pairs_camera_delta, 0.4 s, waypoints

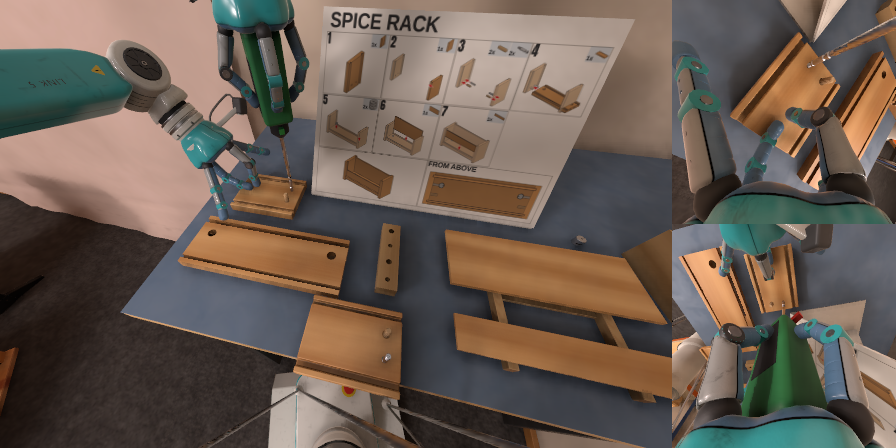R -89 -179 314, 0 62 78, 92 -30 24, 35, tips 0 -24 122, 24 0 122, 0 25 122, -24 0 122. L -168 -80 444, 56 60 57, 80 -22 -56, 8, tips 0 12 123, 95 0 110, 0 -9 122, -92 0 112. Base. Head -5 52. Camera 331, 0 -62 -79

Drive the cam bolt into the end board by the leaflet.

R: position x=+0 y=+2 z=+2 grip=-15 thumb thumb_x=+0 thumb_y=+32 thumb_z=-21 index index_x=-43 index_y=+0 index_z=-35 middle middle_x=+0 middle_y=-43 middle_z=-35 ring ring_x=+43 ring_y=+0 ring_z=-35 | L: position x=+0 y=+2 z=+2 rotation rx=+0.2 ry=-0.3 rz=-0.6 grip=+15 thumb thumb_x=+0 thumb_y=+0 thumb_z=+0 index index_x=+2 index_y=+0 index_z=-2 middle middle_x=+0 middle_y=-14 middle_z=+5 ring ring_x=-4 ring_y=+0 ring_z=-4 | base forward=-1 left=+0 turn_left=+0.0 | head pan=-0.1 tilt=+0.1
